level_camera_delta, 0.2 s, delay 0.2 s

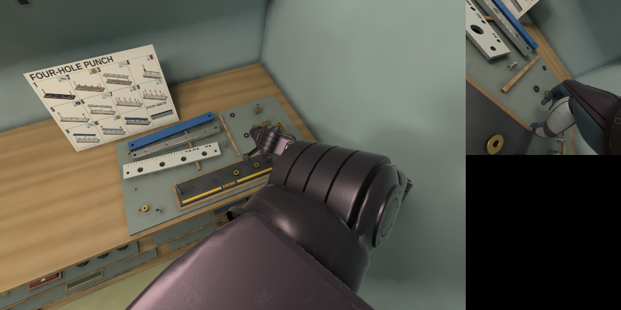R 90 649 413, 17 98 8, -33 -2 94, 24, tips 12 14 105, 13 65 105, 6 37 62, -8 34 55, -18 34 49. Base. Head -48 60. Camera 718, 0 87 50, 100 0 0

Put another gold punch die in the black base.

R509500537497535509499t500500500i500501500m500500500r500500500l500499501 B500500500 E501500
